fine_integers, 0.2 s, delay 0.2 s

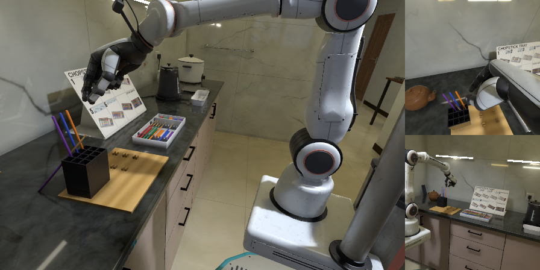R 668 185 1117, 14 54 -83, 94 -33 -5, 0, tips 21 51 176, 22 82 178, 9 62 106, -14 57 93, -31 55 84. Base. Camera 162 647 1309, 31 -86 -42, -92 -37 9
66765,18511,111679,-22041,-15472,-6282,0,2124,5098,17615,2246,8194,17821,891,6196,10580,-1398,5675,9346,-3066,5530,8415,0,0,0

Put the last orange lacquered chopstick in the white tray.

68775,23477,110428,-22053,-15479,-6258,0,2122,5074,17620,2215,8234,17825,888,6186,10580,-1404,5669,9345,-3037,5525,8411,13,-2,-1
